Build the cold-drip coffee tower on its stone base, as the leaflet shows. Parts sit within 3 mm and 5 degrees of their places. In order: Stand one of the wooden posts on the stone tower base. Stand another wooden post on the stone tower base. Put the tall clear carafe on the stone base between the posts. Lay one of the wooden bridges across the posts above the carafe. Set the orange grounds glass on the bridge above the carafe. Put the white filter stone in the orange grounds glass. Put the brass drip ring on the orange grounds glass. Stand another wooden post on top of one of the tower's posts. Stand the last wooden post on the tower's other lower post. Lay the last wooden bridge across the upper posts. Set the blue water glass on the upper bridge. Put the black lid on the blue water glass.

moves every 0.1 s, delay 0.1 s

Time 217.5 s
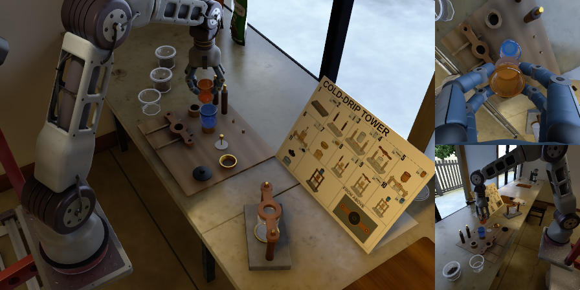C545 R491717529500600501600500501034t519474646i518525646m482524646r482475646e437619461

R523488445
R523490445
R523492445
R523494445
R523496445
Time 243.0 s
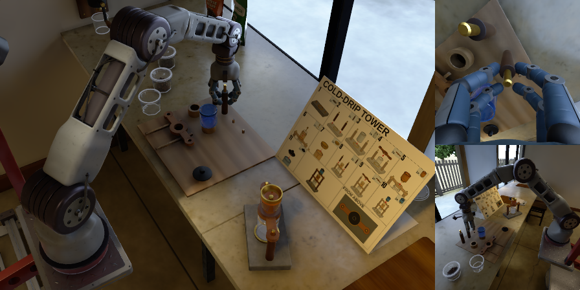C545 R505746553500600500600500497019t519483647i518518647m482516646r482485647e454644486

Rt500521490i500469485m500473486r500526485
R500498500t500522489i500468483m500475486r500524485
R500489500t500523489i500468483m500479488r500521488
R500478498
R502467489
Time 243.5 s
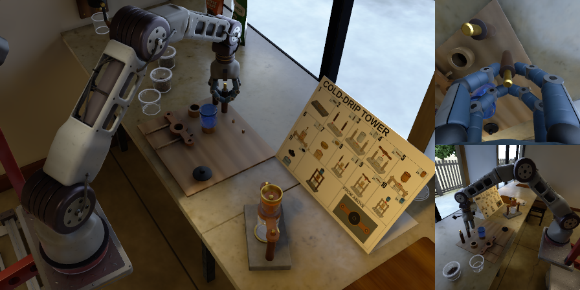C545 R505743553500600500600500497015t519485646i518516646m482505642r482495642e454643485

R505461476
R508460463
R509465455
R509469451
R509471450
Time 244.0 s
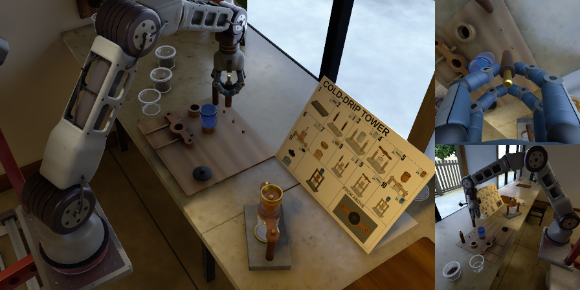C545 R508725537500600500600500497015t519485646i518516646m482505642r482495642e450631473

R510472449
R510473448
R510474447
R510475447
R510476447
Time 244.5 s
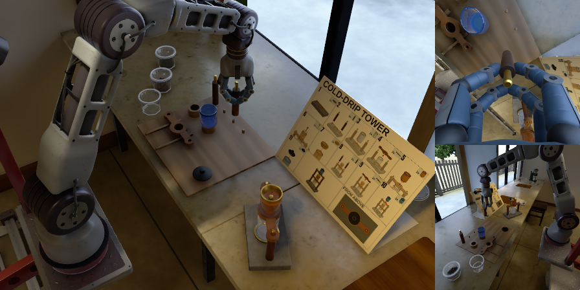C545 R512712510500600501600500497015t519485646i518516646m482505642r482495642e445619455

R510477447
R510479446
R511479446
R511480445
R511481445
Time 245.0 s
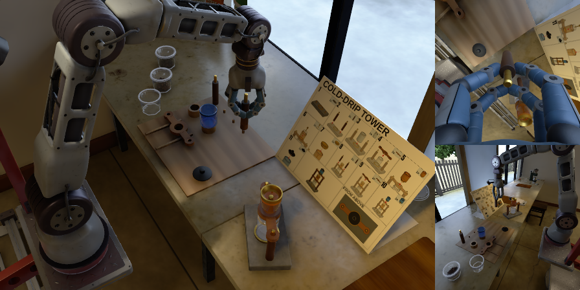C545 R517700483500600501600500497015t519485646i518516646m482505642r482495642e438612440

R510483445
R510484445
R511486444
R511487443
R511490443
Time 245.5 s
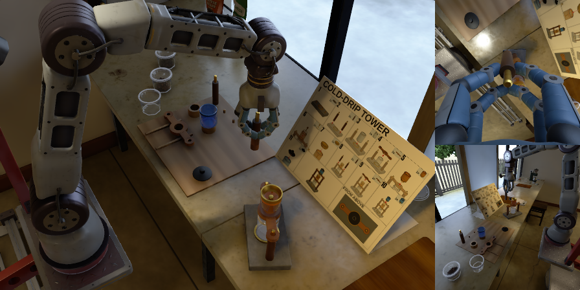C545 R521692454500600501600500497015t519485646i518516646m482505642r482495642e434609429

R511492443
R511497442
R511501442
R510509444
R510517447
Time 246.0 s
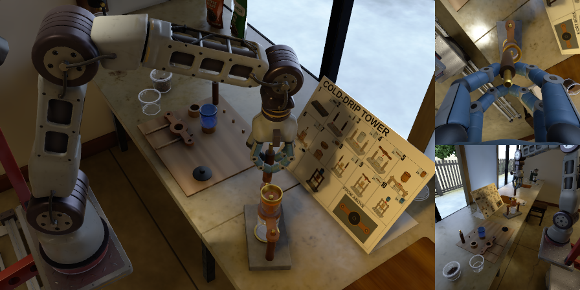C545 R526690425500600501600500497015t519485646i518516646m482505642r482495642e434609422

R508529455
R506538465499500499500
R503537480
R502529491
R501516498
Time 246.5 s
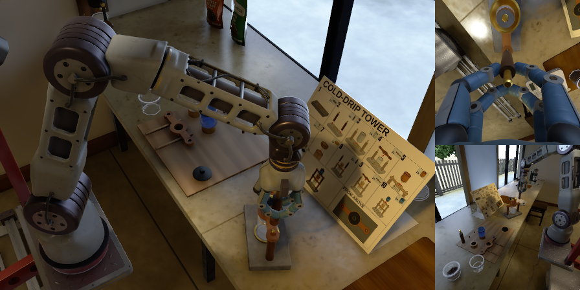C545 R529706407501600500600499497015t519485646i518516646m482505642r482495642e441611416

hold
hold
hold
R500505500500499500500
R500510500
R500513500
